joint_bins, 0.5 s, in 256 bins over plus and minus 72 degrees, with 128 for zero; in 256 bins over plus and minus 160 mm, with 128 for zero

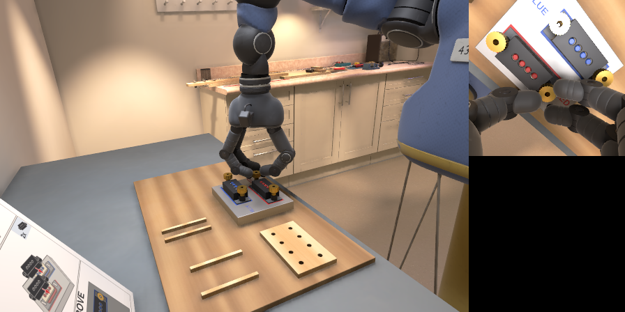R joints 121 41 -122 139 -67 8 -135, 521 -196 54, 1 -1 -100, 74 -67 1, 7, tips 0 -17 158, 15 16 160, -15 8 159. Torso joints 606. Camera 749 333 319, -30 -89 -36, -94 34 -6

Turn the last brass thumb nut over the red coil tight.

127 127 129 128 128 128 220 0 128 132 126 128 124 126 128 125 126 128
